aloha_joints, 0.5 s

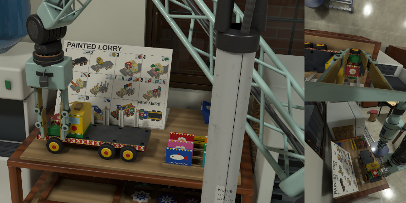R joints -52 48 83 -3 47 55, 598 711 99, 6 1 -100, 0 100 1, 51. Torso joints 154. Camera -606 243 756, 91 12 -40, 15 -99 4
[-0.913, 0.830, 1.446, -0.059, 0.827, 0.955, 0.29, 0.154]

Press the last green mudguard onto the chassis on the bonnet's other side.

[-0.912, 0.832, 1.444, -0.056, 0.830, 0.953, 0.37, 0.153]
